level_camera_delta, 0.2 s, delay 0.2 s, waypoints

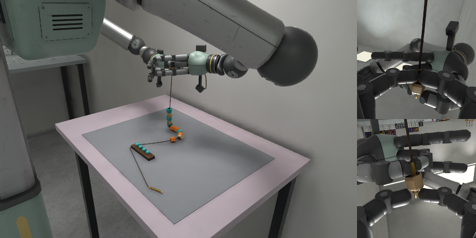R -23 206 898, -87 7 50, -50 -4 -87, 7, tips 0 -15 129, 23 102 129, 0 10 131, -23 103 129. L -21 239 893, 38 0 -92, 92 0 38, 0, tips 0 12 129, 23 -79 145, 0 -5 131, -23 -80 144. Base. Camera 487, 1 43 90, 100 -2 0

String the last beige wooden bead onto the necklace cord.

R499501500500500500493t500507500i500499500m500495500r500499500 L499501500t500496498i500500500m500506496r500500500 B500500500
